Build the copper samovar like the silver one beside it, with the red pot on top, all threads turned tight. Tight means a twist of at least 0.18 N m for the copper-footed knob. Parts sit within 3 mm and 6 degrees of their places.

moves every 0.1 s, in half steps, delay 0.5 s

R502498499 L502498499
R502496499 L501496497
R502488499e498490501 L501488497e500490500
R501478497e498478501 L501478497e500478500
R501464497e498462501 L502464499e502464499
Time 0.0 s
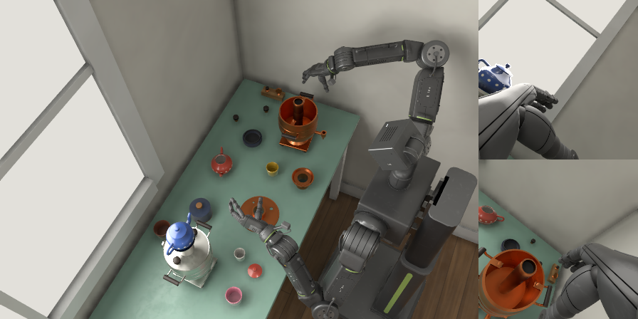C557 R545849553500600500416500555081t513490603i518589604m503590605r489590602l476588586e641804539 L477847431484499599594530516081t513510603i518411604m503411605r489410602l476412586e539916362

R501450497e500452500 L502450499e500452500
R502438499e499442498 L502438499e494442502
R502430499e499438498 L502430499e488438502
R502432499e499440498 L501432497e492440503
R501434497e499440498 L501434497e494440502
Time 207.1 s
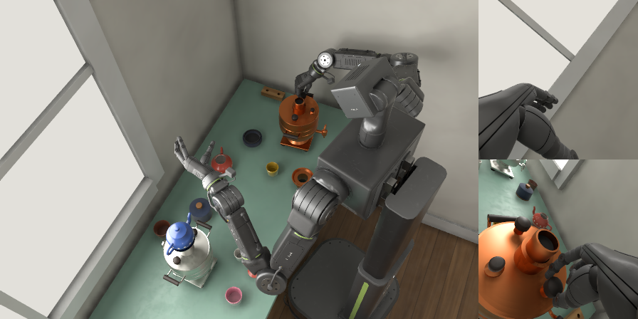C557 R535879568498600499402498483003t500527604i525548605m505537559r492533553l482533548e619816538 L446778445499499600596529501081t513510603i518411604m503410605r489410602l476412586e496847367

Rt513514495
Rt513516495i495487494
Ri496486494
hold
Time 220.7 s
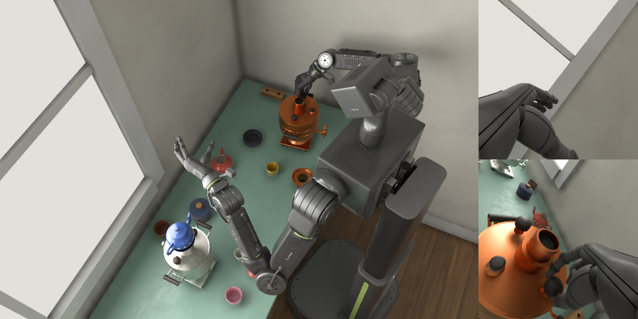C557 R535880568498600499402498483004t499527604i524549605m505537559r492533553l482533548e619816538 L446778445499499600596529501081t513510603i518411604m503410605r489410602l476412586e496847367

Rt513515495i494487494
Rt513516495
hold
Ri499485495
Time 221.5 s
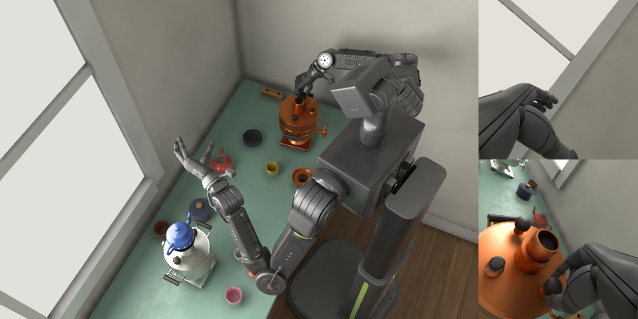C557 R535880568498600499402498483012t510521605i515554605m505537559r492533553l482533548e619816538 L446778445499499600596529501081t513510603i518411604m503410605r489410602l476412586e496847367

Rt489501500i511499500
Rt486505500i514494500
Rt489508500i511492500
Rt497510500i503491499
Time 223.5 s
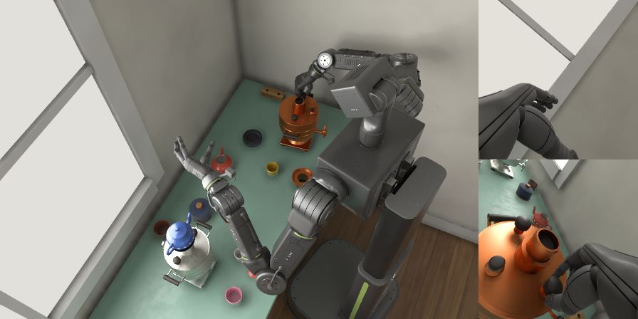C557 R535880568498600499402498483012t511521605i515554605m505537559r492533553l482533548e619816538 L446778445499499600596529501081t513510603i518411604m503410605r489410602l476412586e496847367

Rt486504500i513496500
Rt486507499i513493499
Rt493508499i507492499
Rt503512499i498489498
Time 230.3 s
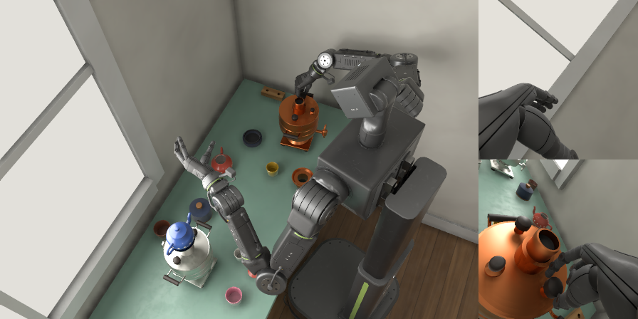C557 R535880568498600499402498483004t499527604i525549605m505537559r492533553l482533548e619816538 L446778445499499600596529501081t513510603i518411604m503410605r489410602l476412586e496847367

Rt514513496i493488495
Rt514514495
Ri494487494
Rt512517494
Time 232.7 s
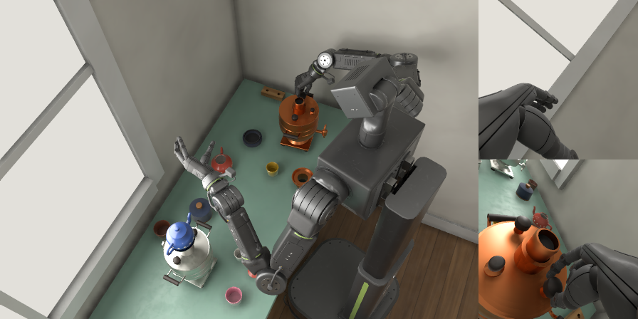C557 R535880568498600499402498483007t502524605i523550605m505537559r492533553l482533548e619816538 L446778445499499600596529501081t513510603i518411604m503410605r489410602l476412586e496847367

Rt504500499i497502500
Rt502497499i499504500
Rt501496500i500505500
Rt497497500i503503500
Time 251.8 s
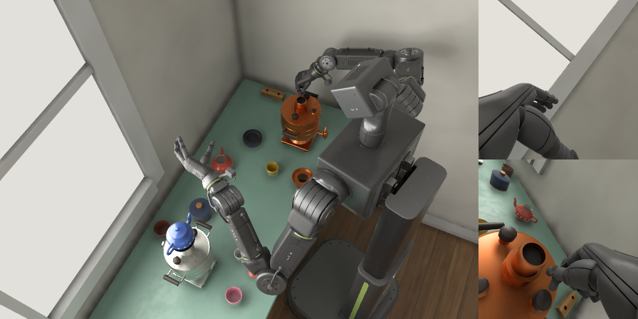C557 R536875568500600500400500503000t530552599i517534597m506536557r492534552l482534546e624811538 L446778445499499600596529501081t513510603i518411604m503410605r489410602l476412586e496847367

Rm500500502r500500501
Rt496490503i491510501m500500508r500499507l500499506
Ri492507501
Ri492506500
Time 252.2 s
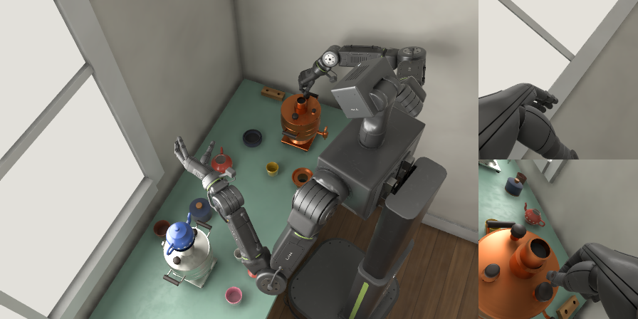C557 R539874568500600500400500493000t524546602i514544601m506536555r492534549l482534544e625810538 L446778445499499600596529501081t513510603i518411604m503410605r489410602l476412586e496847367

Rt498484503i493503499
Rt497481501i493508498
Rt497481500i493509498
Rt497489499
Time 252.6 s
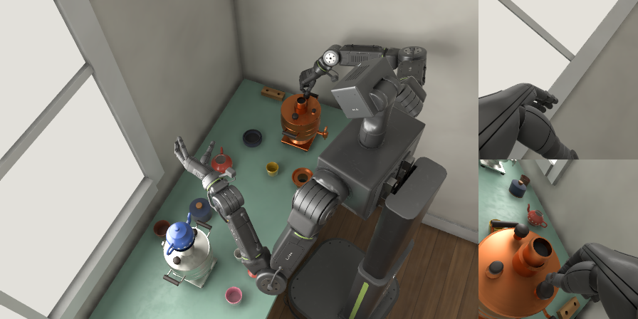C557 R539874568500600500400500491000t522541604i513550603m506536559r492534553l482533548e625810538 L446778445499499600596529501081t513510603i518411604m503410605r489410602l476412586e496847367

Rt497494499
Ri495500500
Rt498499499i497499500
Ri498498501
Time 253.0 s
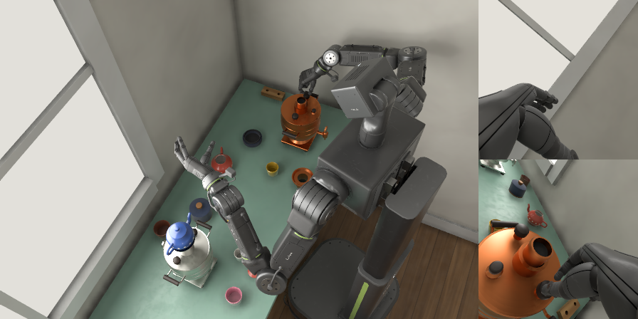C557 R539874568500600500400500492012t518524607i512559603m506537563r492534556l482533550e625810538 L446778445499499600596529501081t513510603i518411604m503410605r489410602l476412586e496847367

hold
Rt499500500i499499501
hold
hold
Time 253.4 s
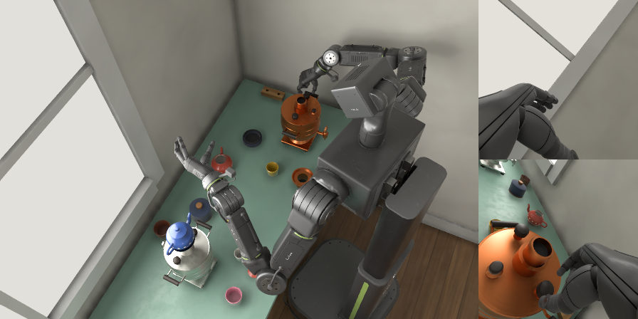C557 R539874568500600500400500492023t515516606i511565603m506537563r492534556l482533550e625810538 L446778445499499600596529501081t513510603i518411604m503410605r489410602l476412586e496847367

Ri500499500
hold
Rt499500499
R500506500t499504499
R499520498500502500500t500511498i502492500m500500498r500500498l500500499
R497532499t499503500i501498501m500499500r500500499l500499500
R497538497t501512497i502487498m500500498r500500498l500500499
R497532497500502500500t500495501i500503501m500500501r500500501l500500501
Ri500503500
Rt500493501i500505501
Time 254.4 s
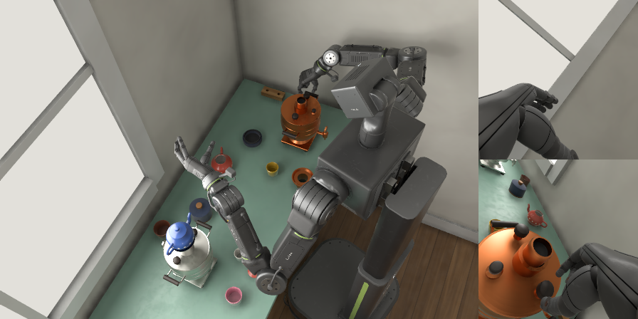C557 R539874568500600500400500492020t513517604i512563605m506537563r492534556l482533550e625810538 L446778445499499600596529501081t513510603i518411604m503410605r489410602l476412586e496847367

Rt500496500
Rt500499500
hold
hold
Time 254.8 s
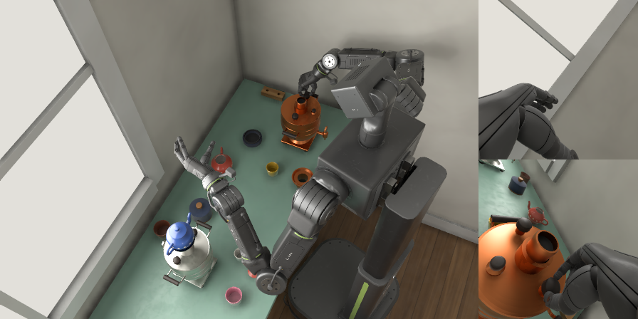C557 R539879568500600500400500493014t513521604i513558605m506537562r492534555l482533550e623813537 L446778445499499600596529501081t513510603i518411604m503410605r489410602l476412586e496847367

Rt500506500i500494500
hold
Rt500506500i500493500
Rt499500500i500493500
Rt500509498i501490497l500500499
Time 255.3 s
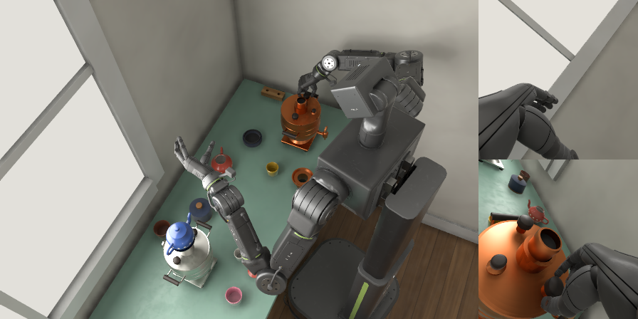C557 R539880568500600500400500493020t513517605i513562606m506537562r492534556l482533551e623813537 L446778445499499600596529501081t513510603i518411604m503410605r489410602l476412586e496847367

Rt502527490i504473488m500500498r500500498l500500498
Rt505542477i508461475m500500497l501500498
Rt507545473i509459471r500500497l501500498
R501498497t506545473i508458471m500500497l501500498
Rm500500497r500500498
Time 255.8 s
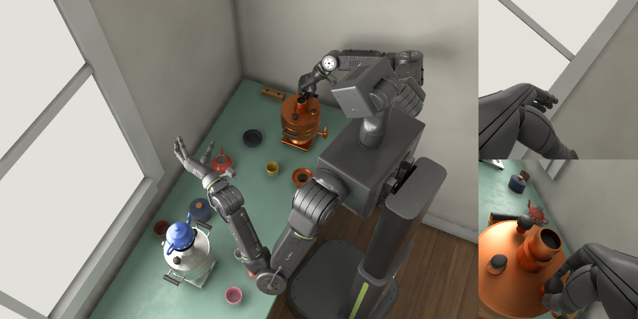C557 R539880568500600500400500493013t513521605i513555606m506537562r492534556l482533550e623813537 L446778445499499600596529501081t513510603i518411604m503410605r489410602l476412586e496847367

R497500499t507543474i510457471r499500498l500500498
R497502499t507542474i510456470m500500497r499500498l500500498
R497504499
R497508499m500500498r500500498l500500498
R497508499500504500500m500500498r500501498
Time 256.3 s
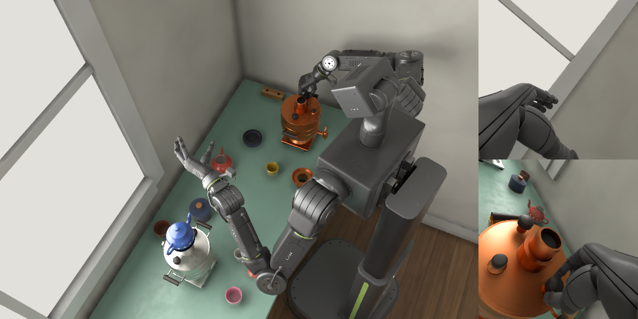C557 R539880568500600500400500493010t512524604i513556605m506537559r492534553l483533548e623813537 L446778445499499600596530501081t513510603i518411604m503410605r489410602l476412586e496847367

R497508499500510500500
R497508499500518500500
R498508501500522500500m500501498r500501498l500501499
R498508501500524500500
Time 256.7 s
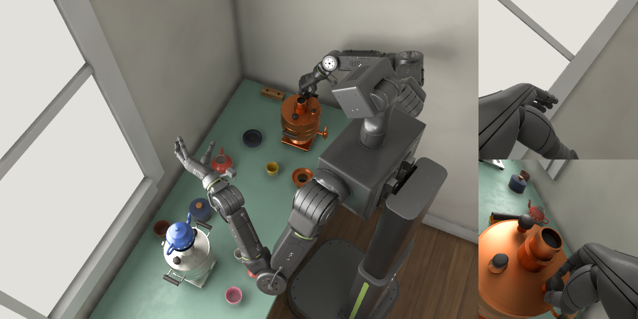C557 R539881568500600500400500493010t512524604i513556605m506537555r491534550l482533545e623814537 L446778445499499600596530501081t513510603i518411604m503410605r489410602l476412586e496847367

R498508501500524500500
R498508501500526500500
R498508501500526500500
R499508503500526500500
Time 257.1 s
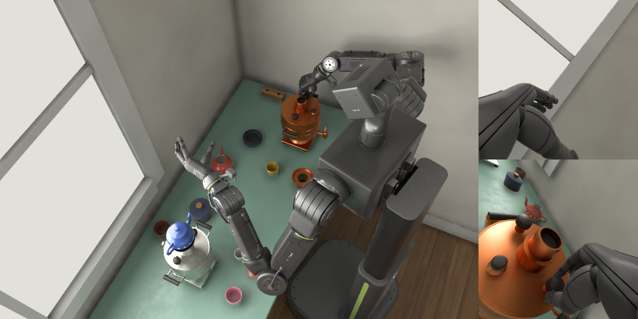C557 R539881567500600500400500500010t511524604i513556605m506537554r491535549l482533544e624813537 L446778445499499600596530501081t513510603i518411604m503410605r489410602l476412586e496847367

R499508503500526500500t512542474i509457471r500501499l500501499
R499508503500526500500
R499508503500526500500
R499508504500522500500t514542474i509457472
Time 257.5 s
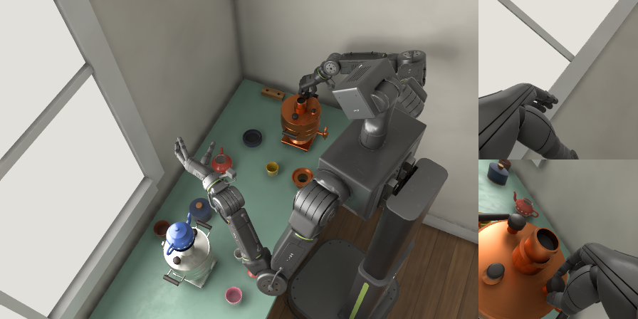C557 R539881567500600500401500513010t508525604i514556605m506538552r492535547l482534543e625813537 L446778444499499600596530501081t513510603i518411604m503410605r489410602l476412586e496847367

hold
hold
Rt517542473i509458472
hold
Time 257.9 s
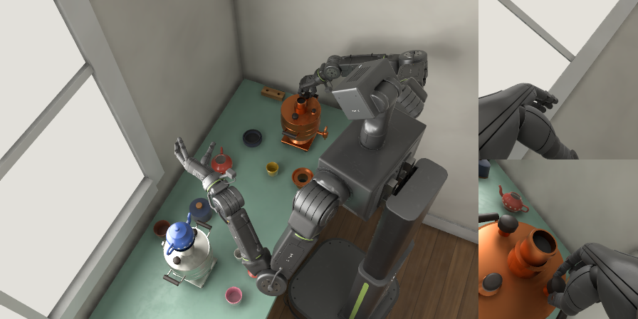C557 R539881567500600500404500527009t507525603i514555604m506538552r492536547l481535542e626812537 L446778444499498600596529501081t513510603i518411604m503410605r489410602l476412586e496847367

hold
R501502502500500500500
hold
Rt517543472i509458473
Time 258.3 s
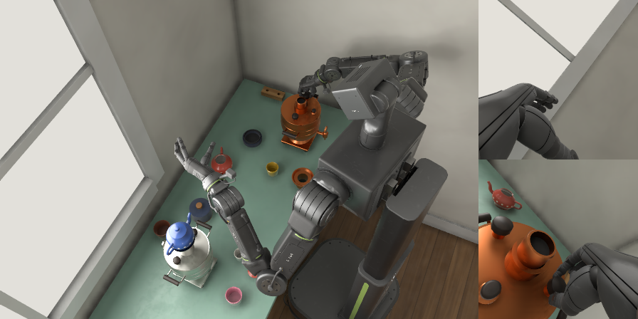C557 R539881567500600500405500532009t506525603i514555604m506538552r492536547l481535542e627813536 L446778444499498600596529501081t513510603i518411604m503410605r489410602l476412586e496847367

hold
R500500500500500500500
Rt518543472
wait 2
R502500499500500500500
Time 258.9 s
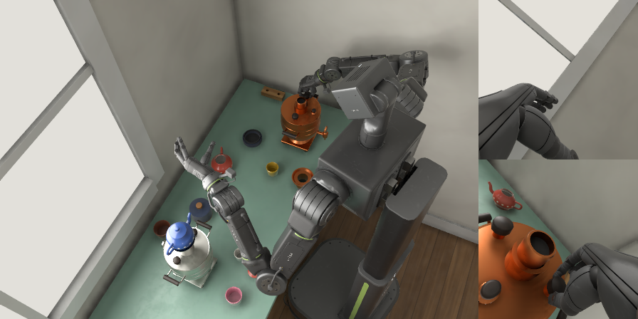C557 R539881567500600500405500531009t507525603i514555604m506538552r492536547l481535542e627812536 L446778445499499600596529501081t513510603i518411604m503410605r489410602l476412586e496847367

hold
hold
R507500502t495512493i508469477
Rt492501504i502486490
Ri501491496
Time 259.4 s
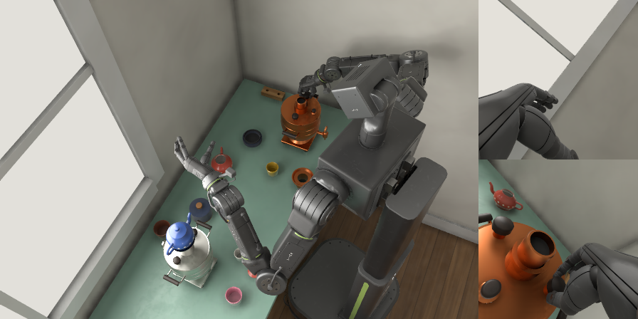C557 R539881567500600500405500531009t512525604i514555604m506538552r492536547l481535542e627812536 L446778445499499600596529501081t513510603i518411604m503410605r489410602l476412586e496847367

R504500501t493501500i502489492
Rt492500500i503487489
Rt493499500
R502508506500490500500t493494503i501494495m500499502r500499501l500500501
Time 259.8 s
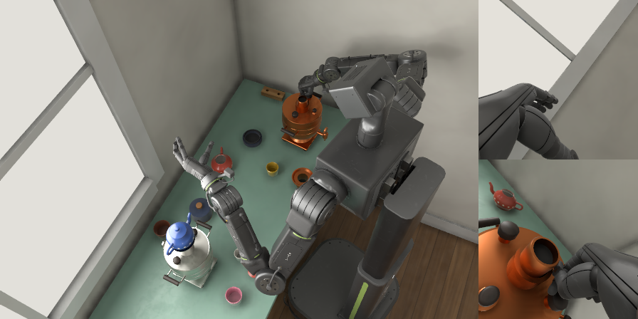C557 R538881567500600500405500531000t526558587i518528593m506538552r492536547l481535542e627812536 L446778445499499600596529501081t513510603i518411604m503410605r489410602l476412586e496847367

R502510506500476500500t490476512i497514508m500499506r500498505l501499504
R503510508500464500500t489461516i494534513m499500507r500499505
R503510508500458500500t490458516i494540514m499501506r500499506l501498506
R501506508500466500500t492460513i493546512m500500505
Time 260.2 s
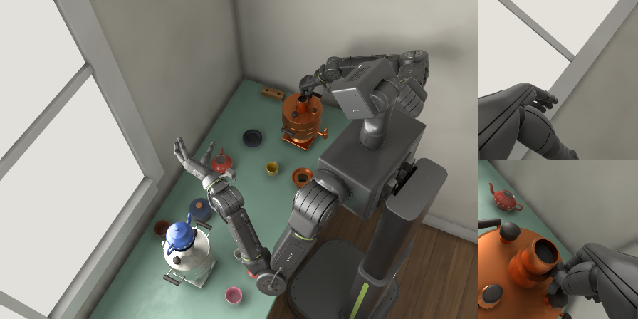C557 R538880566500600500405500531000t527560586i517529595m506538552r492536547l481535542e627812536 L446778445499499600596529501081t513510603i518411604m503410605r489410602l476412586e496847367

R501506510500478500500t491465511i495539503r500500503
R502504506t492476506i499508499m500499502r500500502
R503492501t493490502i500497500l500500501
Rt494498502
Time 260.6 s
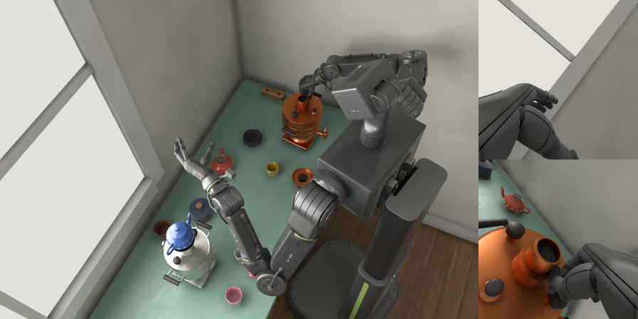C557 R538880566500600500401500516000t524545591i515541603m505537559r492535552l482534547e625812537 L446778444499498600596530502081t513510603i518411604m503410605r489410602l476412586e496847367

Rt496502501
Rt499505501
Rt501506500
hold
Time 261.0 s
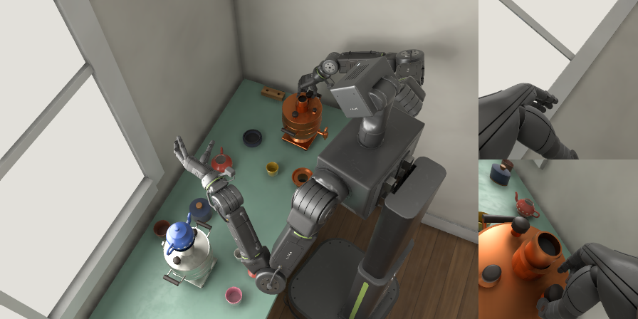C557 R538881568500600500400500507031t515509603i511570608m505537562r492534555l482533550e625812537 L446778446499499600596529501081t513510603i518411604m503410605r489410602l476412586e496847367

Rt501506500
Rt501507500
Rt500507500
Rt500508500
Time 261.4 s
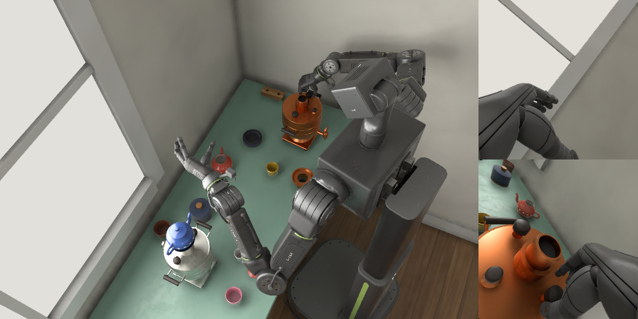C557 R539880568500600500400500507028t512511604i511566608m505537562r492534555l482533550e625812537 L446778445499499600596529501081t513510603i518411604m503410605r489410602l476412586e496847367

Rt500508500
Rt500509500
hold
Rt500510499 Lt504498501i500498499
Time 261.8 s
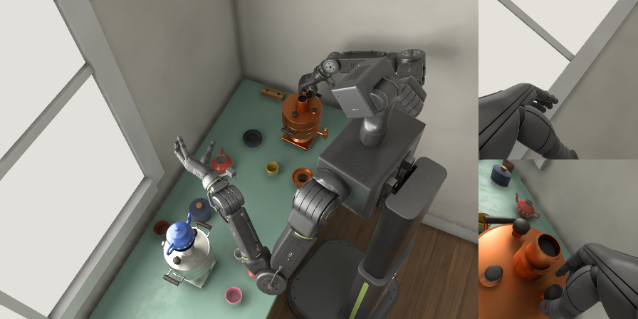C557 R539880568500600500400500507026t513513605i511566608m505537562r492534555l482533550e625812537 L446778445499499600596530501081t513510603i518411604m503410605r489410602l476412586e496847367

Lt528480501i501489495m500493499r500498499
Lt548454491i503481490m500482495r499490496l498497498
Rt500511498 Lt546432474i504472480m500473490r497480490l495494496
Lt515424461m500473487r497477486l492489491
Lt489442466m500481488r497479485l492487488
Rt500512498 Lt480467481m500490492r498487489l495492491
Lt490490494i500499499m500497497
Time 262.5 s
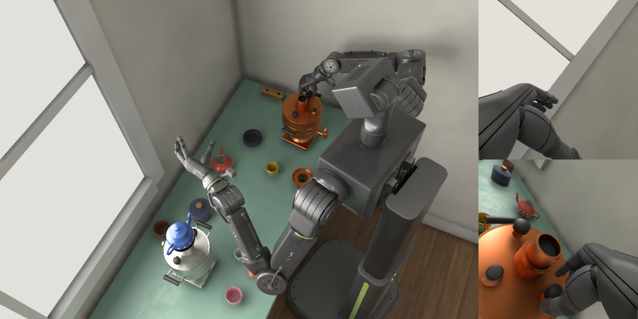C557 R539880568500600500400500507025t513514605i511566608m505537562r492534555l482533550e625812537 L446778445499499600596529501081t528502605i518406602m503407605r489409602l476412586e496847367

Lt496503504i495517512m500516510r500506505l499500500
Rt500512498 Lt494517510i493544521m500557514r502542518l501514510
Rt500513498 Lt486528510i493565516m501582488r505577502l508550511
Lt476536502i498556505m502569465r506576469l513566486
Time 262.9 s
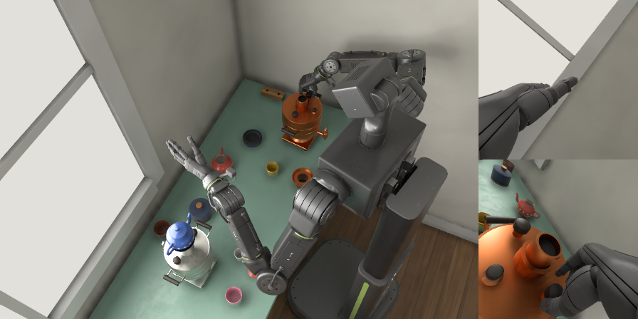C557 R539880568500600500400500507024t513515605i511566608m505537562r492534555l482533550e625812537 L446778445499499600596530501028t557421567i521384587m503377591r486382586l468401577e496847367

Rt500513497 Lt475533494i500534497m502535463r504546459l511551467
Lt482523494i501510498m501508480r502514471l508521466
Rt500514497 Lt492510497i500502499m500502494
Lt495504498i500499500m500500495r500501494l501500494
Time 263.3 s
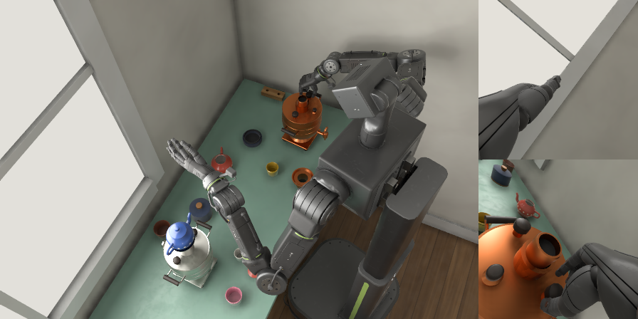C557 R539880568500600500400500507024t513515605i511566608m505537562r492534555l482533550e625812537 L446778445499499600596530501000t546424572i515413605m503411605r487403598l468407581e496847367

Lt498501499i500501500r500500496
Lt497502498i500502500
Lr500499499
Li500501500
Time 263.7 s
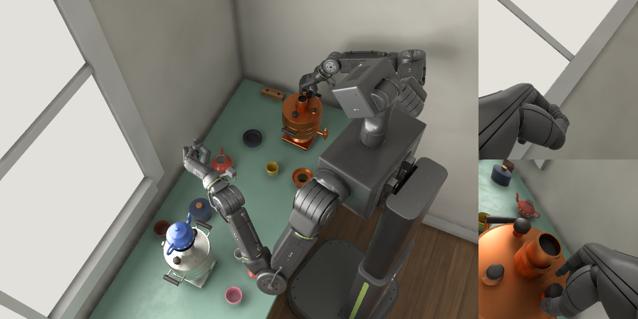C557 R539880568500600500400500507024t513515604i511566608m505537562r492534555l482533550e625812537 L446778445499499600596530501000t523460571i514459605m505463566r492466561l481467554e496847367

Rt500514498
hold
Rt500515498
Rt500515497
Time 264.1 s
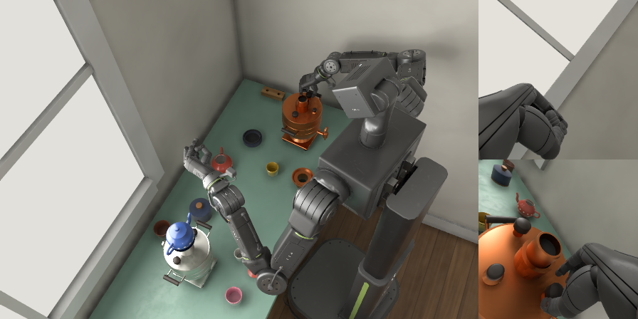C557 R539880568500600500400500507024t513515604i511567608m505537562r492534555l482533550e625812537 L446778445499499600596530501000t518463568i514460605m505463562r492467556l481467550e496847367

hold
hold
Rt500515497
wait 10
Rt500516496
hold
hold
hold
hold
hold
hold
hold
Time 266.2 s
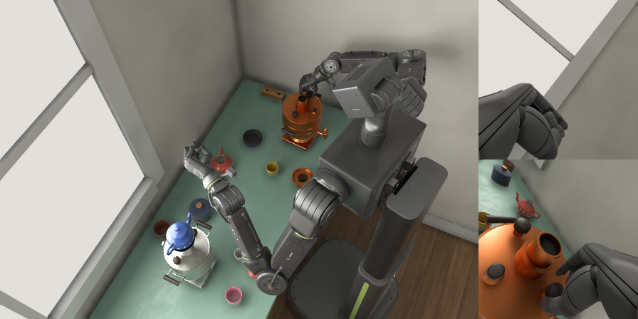C557 R539880568500600500400500507023t512516604i511567608m505537562r492534555l482533550e625812537 L446778445499499600596530501000t517463567i515460604m505463562r492466556l481467550e496847367

hold
hold
hold
hold
Rt499515497
hold
hold
hold
hold
hold
hold
hold
hold
hold
hold
hold
Rt500516497
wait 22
Rt501516497
R496498499t500505500i500517497 L494500508498500501500
R498498501500496500500t500501500i500512498 L489498531496502501500
R503498503t500501500i500508499 L485498562493502504500
R508500506500494500500 L482498591487504506500
R510500505501494502500t500502499 L486500613482506510500
Ri500504499 L493502629475508515500
Rt500512498i500499500m500500499r500500499l500500499 L502506637470512519500
Rt502528492i501481501m500500497r500500498l500500498 L512512640467514522500
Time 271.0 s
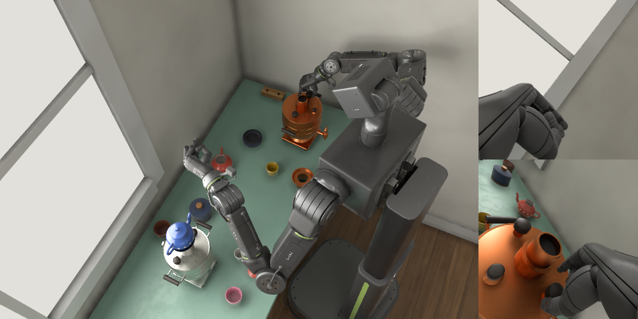C557 R539880568500600500400500506030t513515605i511577607m505537562r492534555l482533550e625812537 L445778448499500600595530501000t517463567i515460604m505463562r492466556l481467550e493847370

Rt504541481i503462496l501500498 L521518636464516525500
Rt504542477i503461491m500500497r500500498l501500498 L530526631462516526500
Rt498498502i498517499m500500502r500500502l500500501 L539534626461518528500
Rt499491503i500504499m500500502r500500502 L549542619461518528500
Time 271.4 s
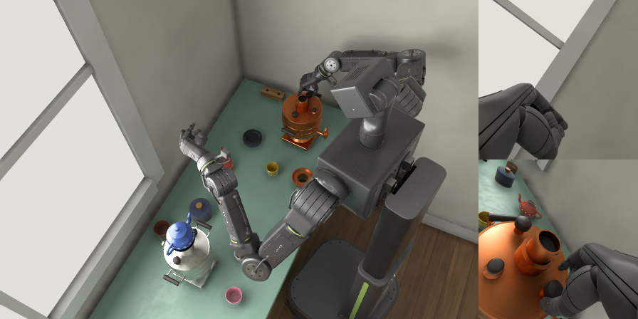C557 R540880569500600500400500504029t514516604i511578607m505537562r492534555l482533550e625812537 L443778465502509600594535494000t517463567i515460604m505463562r492466556l481467550e483843382

Rt499486502i500505498 L559550611463518527500
Rt499489501i500499499m500500501l500500501 L572556604463518527500
Rt500494500m500500501 L584560598462518526500
Rt500500499i499502501 L594564590464518525500
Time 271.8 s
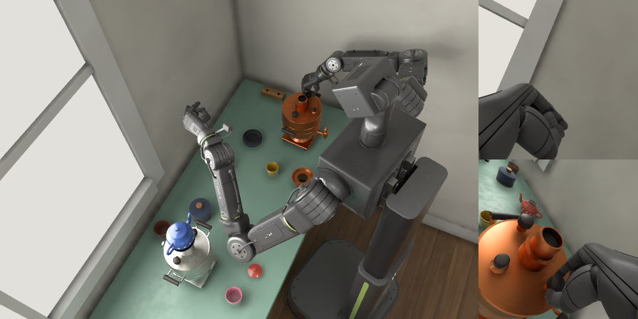C557 R542881569500600500400500503008t513528602i511560608m505537559r492534553l483533548e626812537 L447782487508529595587544479000t517463567i515460604m505463562r492466556l481467550e474837394

Rt501503500 L600570582466516524500
L601576573470512523500
Rt500502500i500499500 L601580567472510522500e528506558
Ri500501500 L603582560473508520500
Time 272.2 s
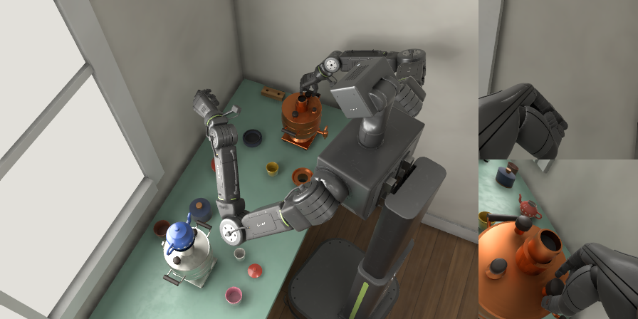C557 R540880569500600500400500503024t512515605i511565607m505537562r492534555l482533550e626812537 L455791505511549587578550462000t517463567i515460604m505463562r492466556l481467550e472834405

L605584553475508519500
Ri500503500 L607586548477506519500e530506545
Ri500501500 L607590542478504516500e531506542
L605594536482502515500e539510540
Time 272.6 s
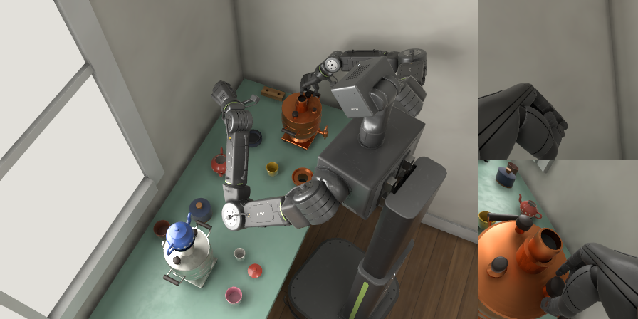C557 R541880569499600500400499503023t513516605i511567608m505537562r492534555l482533550e626812537 L470803518510565575568551447000t517463567i515460604m505463562r492466556l481467550e476834415

L604598532484500514500e553520537
L603600528484500514500
L603600524486498513500
L601602523487498513500
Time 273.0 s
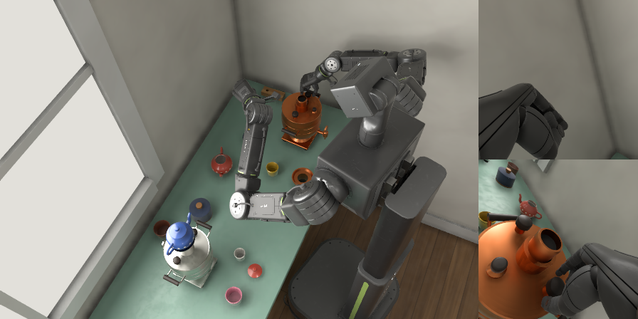C557 R541880569499600500400499503022t513517605i511568608m505537562r492534555l482533550e626812537 L486817527505576565560550438000t517463567i515460604m505463562r492466556l481467550e481836422

L599604519489498510500e565520529
L597608518489498510500e541502534
L592612515491498510500e522484541
L587616513492498507500e518476547
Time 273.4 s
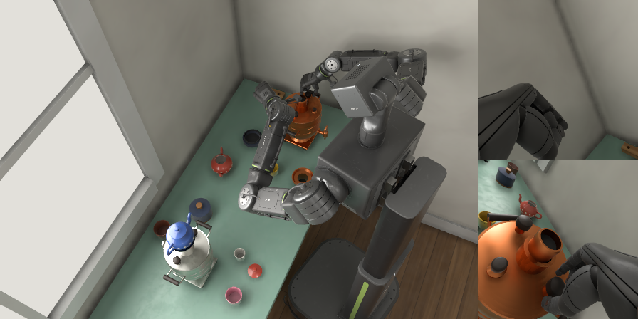C557 R541880569499600500400499503022t513517605i511568608m505537562r492534555l482533550e626812537 L502833533499582558556548433000t517463567i515460604m505463562r492466556l481467550e490839428

L579616509494498506500e533486541
L572612505e550500529
L563604504495500504500e560510520
L551588501e557512512
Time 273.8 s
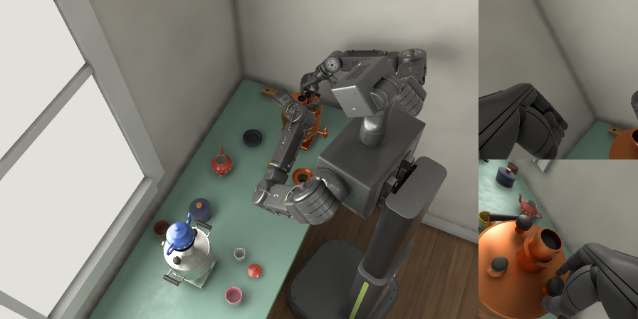C557 R541880569499600500400499503022t513517605i511568608m505537562r492534555l482533550e626812537 L518850537493585552554547431000t517463567i515460604m505463562r492466556l481467550e498841433

L536564500e544508510
L520538497
hold
hold
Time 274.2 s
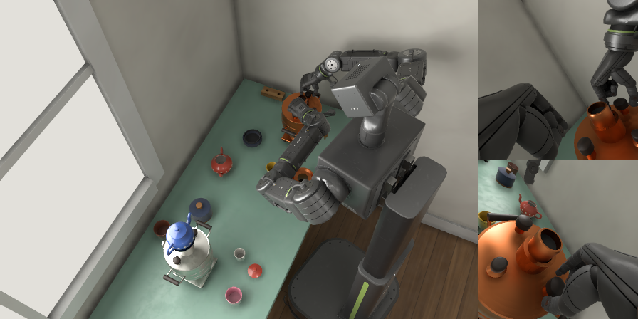C557 R540880569499600500400499503022t513517605i511568608m505537562r492534555l482533550e626812537 L530868539489586549554547430000t517463567i515460604m505463562r492466556l481467550e505840438

hold
hold
hold
hold
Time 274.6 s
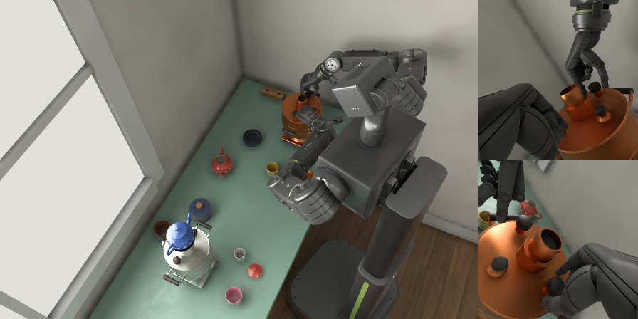C557 R541880569499600500400499503022t513517605i511568608m505537562r492534555l482533550e626812537 L536878539488587548553546429000t517463567i515460604m505463562r492466556l481467550e510841439

hold
L499496496
hold
hold
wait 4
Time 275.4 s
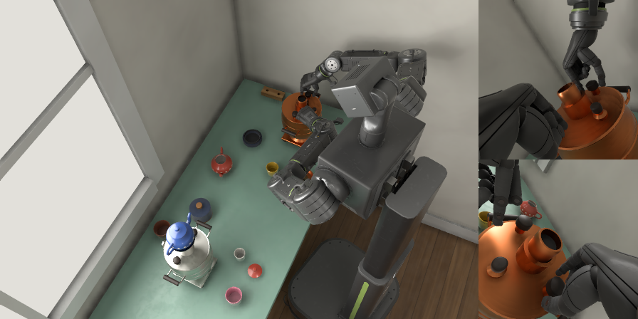C557 R541880569499600500400499503022t513517605i511568608m505537562r492534555l482533550e626812537 L536879539489587548553546429000t517463567i515460604m505463562r492466556l481467550e510841439

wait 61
R497498499t500501499i500512498 L501508497
R496498501t502517496i501500500m500500498r500500499l500500499 L503516497
R494498502t500496500i500516497m500499500r500500501l501500500 L504524499
Ri500508498 L504526499e507496508
Rt499493501i499507499m500500501r500500501l500500501 L501520497e505494509
L499516498e503494508
Ri500499500 L501510497e501494508
L501508497e499492509
